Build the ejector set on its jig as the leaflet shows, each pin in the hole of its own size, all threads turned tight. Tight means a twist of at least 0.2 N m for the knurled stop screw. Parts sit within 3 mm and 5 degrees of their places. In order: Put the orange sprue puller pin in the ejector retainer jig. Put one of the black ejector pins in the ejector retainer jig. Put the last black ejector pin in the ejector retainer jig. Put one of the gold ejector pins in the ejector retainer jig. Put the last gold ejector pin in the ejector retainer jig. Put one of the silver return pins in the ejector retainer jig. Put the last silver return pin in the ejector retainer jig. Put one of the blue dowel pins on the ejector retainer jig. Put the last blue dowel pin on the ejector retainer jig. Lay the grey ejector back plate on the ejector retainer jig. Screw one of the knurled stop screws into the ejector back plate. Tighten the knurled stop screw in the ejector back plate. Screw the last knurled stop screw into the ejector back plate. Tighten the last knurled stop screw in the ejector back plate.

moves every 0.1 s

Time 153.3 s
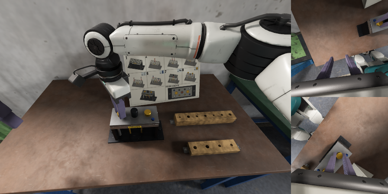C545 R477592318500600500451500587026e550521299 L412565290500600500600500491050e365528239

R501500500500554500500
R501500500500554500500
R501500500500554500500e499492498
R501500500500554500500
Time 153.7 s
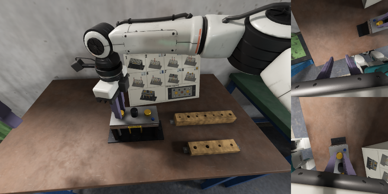C545 R477592318500600500531500595026e549518299 L412565290500600500600500491050e365528239

R501500500500554500500
R501500500500554500500e498491497
R501500499500553500500
R501500499500553500500e499489496
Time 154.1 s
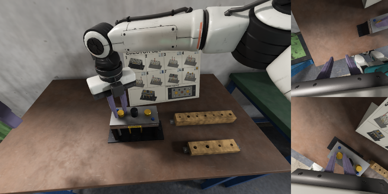C545 R477591318500600501591500542026e549514297 L412565290500600500600500491050e365528239

R501499499499554500500
R501499499499554500500
R501499499500554500500e497490496
R501499499500554500500
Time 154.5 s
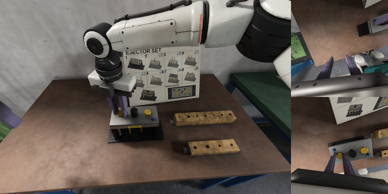C545 R477591318500600500592500462026e548510296 L412565290500600500600500491050e365527239

R500499499500553500500e496488494
R500499499500553500500
R500499499500554500500e495488494
R500499499500554500500
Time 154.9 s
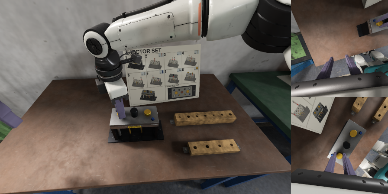C545 R477592318500600500535500406026e546506293 L412565290500600500600500491050e365528239

R500499500500550500500e495489493
R500499500500531500500
hold
hold
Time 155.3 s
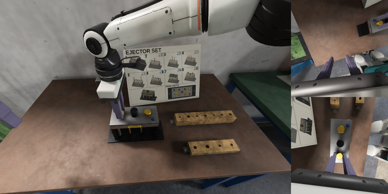C545 R477591318500600500498500400026e544502292 L412565290500600500600500491050e365527239

R500499500500500500500
R500499500500500500510
R500499500500500500509
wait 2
R500500500500496500500
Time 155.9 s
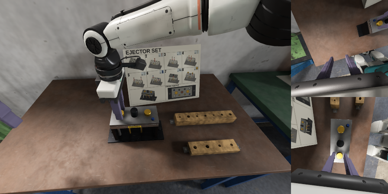C545 R477591318500600500498500400036e544502292 L412565290500600500600500491050e365527239

R500500500500477500500
R500501500500457500500e505508505
R500501500500448500500
R501500500500447500500
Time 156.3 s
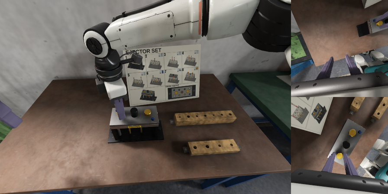C545 R477591318500600500550500413035e546506294 L412565290500600500600500491050e365528239

R500500500500447500500e504510505
R500500500500446500500
R500500499500446500500
R501500500500446499500e502507503
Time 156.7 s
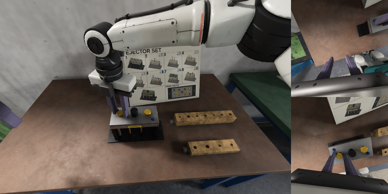C545 R477591318500600500597500478035e548511296 L412565290500600500600500491050e365527239

R500500500500446499500
R499500500500447500500
R500501500500447500500e502508503
R500500500500446500500
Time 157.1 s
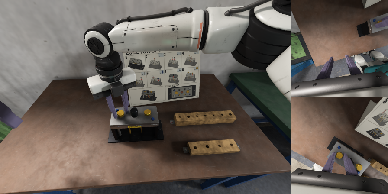C545 R477591318500600500588500547035e549514298 L412565290500600500600500491050e365528239

R500500500500446500500
R500500500500447500500e501507502
R500500500500446500500
R500500500500446500500
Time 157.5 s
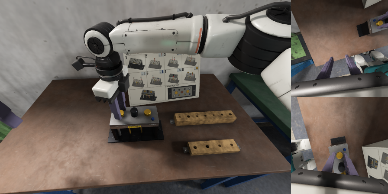C545 R477591318500600500525500597035e550518299 L412565290500600500600500491050e365527239

R500500500501447500500e501506502
R500500500501447500500
R500500500500446500500e500504501
R500501500500446500500
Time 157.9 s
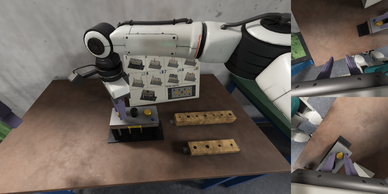C545 R477591318500600500446500584035e550521299 L412565290500600500600500491050e365528239

R500500500500446500500
R500500500500446500500e500505501
R500500500500447500500
R500500500500447500500
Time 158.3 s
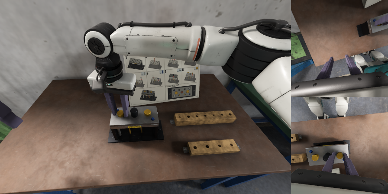C545 R477591318500600500400500508035e550524300 L412565290500600500600500491050e365528239

R500500500500446500500e500502500
R500500501500446500500
R500500500500446500500
R500500500500450501500e501502501
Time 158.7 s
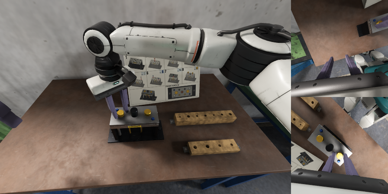C545 R477591318500600500427500432035e550525300 L412565290500600500600500491050e365527239

R500500500500469501500
hold
R500500500500499500500
R500500500500500500482
hold
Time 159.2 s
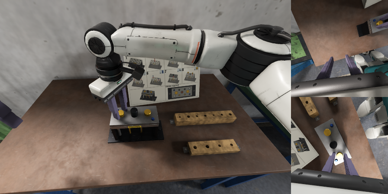C545 R477591318500600500448500414035e550525300 L412565290500600500600500491050e365528239

hold
hold
hold
hold
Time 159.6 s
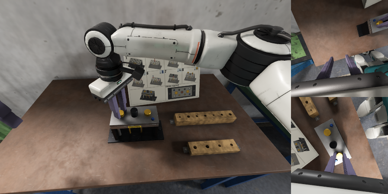C545 R477591318500600500448500414026e550525300 L412565290500600500600500491050e365528239

R500500500500504500500
R500500500500523500500
R500500500500543500500
R500500500500552500500
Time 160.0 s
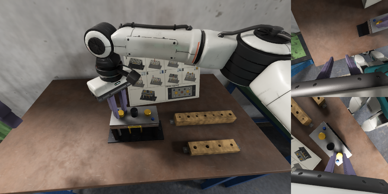C545 R477591318500600500423500437025e550525300 L412565290500600500600500491050e365528239

R500500501500554499500e499493498
R500500501500554500500
R501500501500554500500
R501500501500554500500e500493499
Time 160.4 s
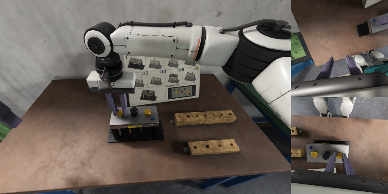C545 R477591318500600500401500514025e550523300 L412565290500600500600500491050e365527239

R501500501500554500500
R501500501500554499500
R501500500500554499500e499493498
R501500500500554500500
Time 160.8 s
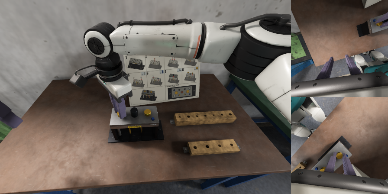C545 R477591318500600500443500582025e550521299 L412565290500600500600500491050e365527239

R501500500500553500500
R501500500500553499500e498493498
R501500500500554499500
R501500500500554499500e498491497
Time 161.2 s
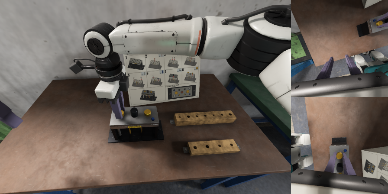C545 R477591318500600500511500599025e550518299 L412565290500600500600500491050e365527239

R501500500500554500500
R501500500500554500500
R501499499500554500500e498491497
R501499499499554500500
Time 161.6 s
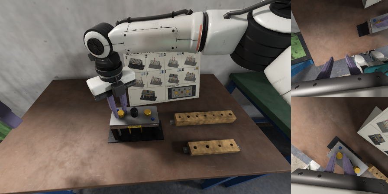C545 R477591318500600501586500551025e549515298 L412565290500600500600500491050e365527239

R501499499499553500500e497491497
R501499499500553500500
R501499499500554500500e496489496
R501499499499554500500
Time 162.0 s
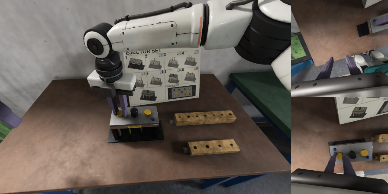C545 R477592318500600500596500471025e548511296 L412565290500600500600500491050e365527239

R501499499500554500500e496489495
R500499499500554500500
R500499499500553500500e495488494
R500499499500553500500
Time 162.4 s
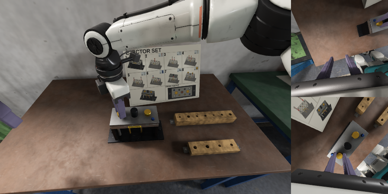C545 R477591318500600500553500415026e546506294 L412565290500600500600500491050e365527239

R500499500500550500500e494488493
R500499500500531500500
R500499500500511500500
hold
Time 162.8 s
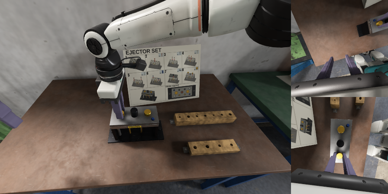C545 R477592318500600500498500400026e545503292 L412565290500600500600500491050e365528239

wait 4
R500498500
hold
hold
R500498500500500500510
R500498500500500500508
hold
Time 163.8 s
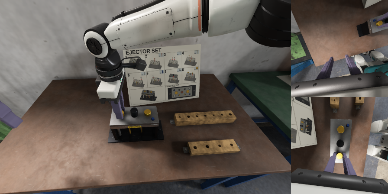C545 R477591318500600500497500400036e544503292 L412565290500600500600500491050e365528239

hold
hold
hold
R500501499500487500500
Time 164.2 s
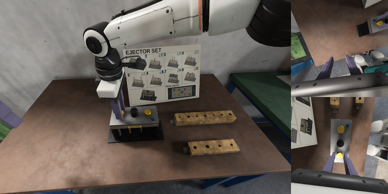C545 R477591318500600500500500400034e545503292 L412565290500600500600500491050e365528239

R500500499500466500500
R500500500500451500500e504510506
R500501500500447500500
R500500500500447500500
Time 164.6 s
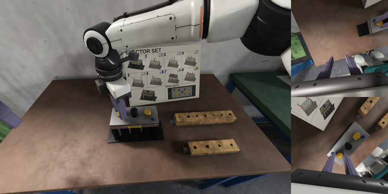C545 R477591318500600500566500425034e547507294 L412565290500600500600500491050e365528239

R500500500500446500500e502510505
R500500500500446500500
R500500500500446500500
R500500500500446500500e501510504
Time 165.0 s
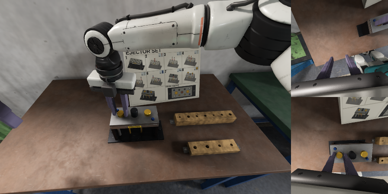C545 R477591318500600500600500499034e549512297 L412565290500600500600500491050e365528239

R500500500500447499500
R500500500500447499500e500507502
R500500500500446500500
R500500500500446500500
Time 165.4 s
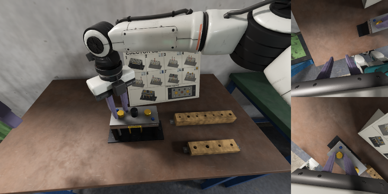C545 R477591318500600500569500572034e549515298 L412565290500600500600500491050e365527239

R500500500500446500500e501506502
R500500500500447500500
R500500500500447500500
R500501500500446500500e501505501
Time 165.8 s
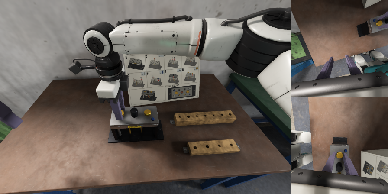C545 R477591318500600500494500600034e550519299 L412565290500600500600500491050e365528239

R500500500500446500500
R500499500501446500500
R500500500500447500500e501505501
R500501500500447500500
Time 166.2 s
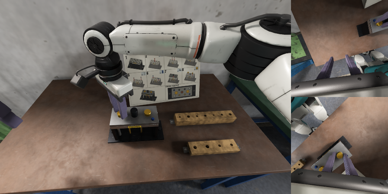C545 R477591318500600500423500564034e550521299 L412565290500600500600500491050e365527239

R500500500500446500500
R500500500500446500500e501505501
R500500501500446500500
R500500500500446500500e501502500
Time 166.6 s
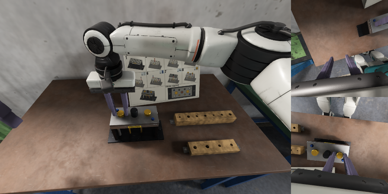C545 R477591318500600500401500487034e550524300 L412565290500600500600500491050e365527239

R500500500500447500500
R500500500500447500500
R500500500500446500500e501505501
R500500500500458500500
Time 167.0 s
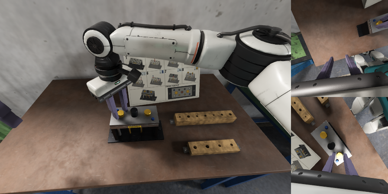C545 R477591318500600500434500425034e550526300 L412565290500600500600500491050e365527239

R500500500500481500500
hold
hold
R500500500500500500482
hold
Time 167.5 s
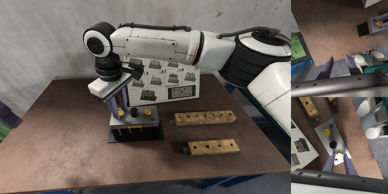C545 R477591318500600500448500415034e550526300 L412565290500600500600500491050e365528239

hold
hold
hold
hold
R500500500500512500500
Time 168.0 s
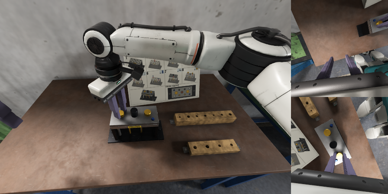C545 R477591318500600500446500416026e550526300 L412565290500600500600500491050e365528239

R500500500500534500500e501495499
R500500500500549500500
R500500500500553500500
R500500500500554500500e501495499
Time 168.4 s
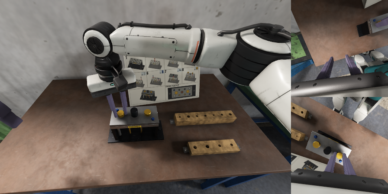C545 R477591318500600500407500463026e550525300 L412565290500600500600500491050e365527239

R500500501500554500500
R500500501500554500500
R500500501500554500500e501495499
R501500501500554500500
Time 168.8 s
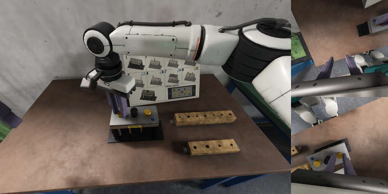C545 R477591318500600500410500543026e550523300 L412565290500600500600500491050e365527239

R501500500501554500500e500493499
R501500500501554500500
R501500500500553500500e499491498
R501500500500553500500
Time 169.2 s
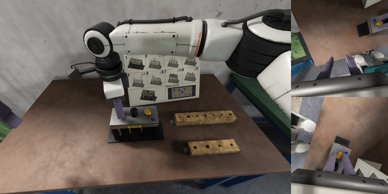C545 R477591318499600500480500598026e550520299 L412565290500600500600500491050e365527239

R501500500500554499500
R501500500500554499500e498493498
R501500500500554500500
R501500499500554500500e499493498
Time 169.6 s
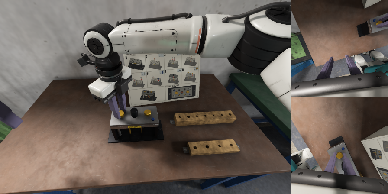C545 R477591318500600500559500581026e549517298 L412565290500600500600500491050e365528239

R501499499500553500500
R501499499499553500500e498491497
R501499499499554500500
R501499499500554500500e497491497
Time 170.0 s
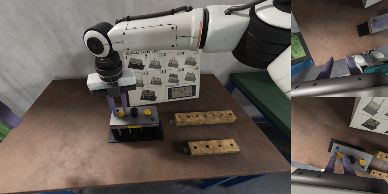C545 R477591318500600500599500512026e549514297 L412565290500600500600500491050e365527239

R501499499500554500500
R500499499500554500500e497489495
R500499499499553500500
R500499499500553500500e496488495
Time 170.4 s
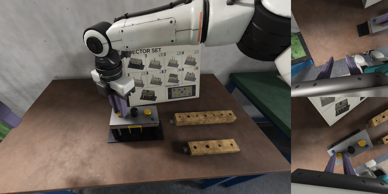C545 R477591318500600500577500436026e547510296 L412565290500600500600500491050e365527239

R500499499500554500500
R500499499500554500500e495488494
R500499499500554500500
R500499499500541500500
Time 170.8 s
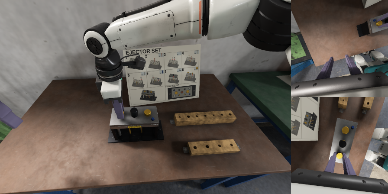C545 R477591318500600500507500400026e545505293 L412565290500600500600500491050e365528239

R500499500500519500500
R500499500500505500500
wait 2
R500499500500500500510
R500499500500500500509
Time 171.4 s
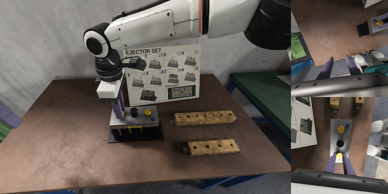C545 R477591318500600500497500400026e545504293 L412565290500600500600500491050e365528239

hold
hold
hold
R500500500
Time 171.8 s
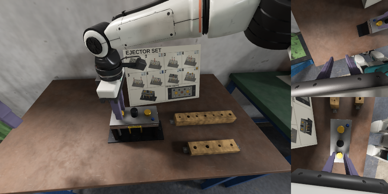C545 R477591318500600500497500400035e545504293 L412565290500600500600500491050e365528239

R500500500500487500500
R500500500500465500500e502505503
R500501500500451500500
R500500500500447500500
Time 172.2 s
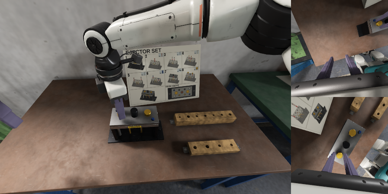C545 R477591318500600500550500413035e546506294 L412565290500600500600500491050e365528239

R500500500500447500500e503510505
R500500500500447500500
R500500500500446500500
R500500500500446500500e502510504
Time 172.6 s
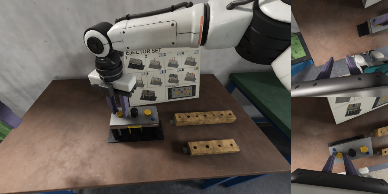C545 R477591318500600500598500478035e548511296 L412565290500600500600500491050e365528239

R500500500500446499500
R500501499500446500500e501508503
R500501500500447500500
R500500500500447500500
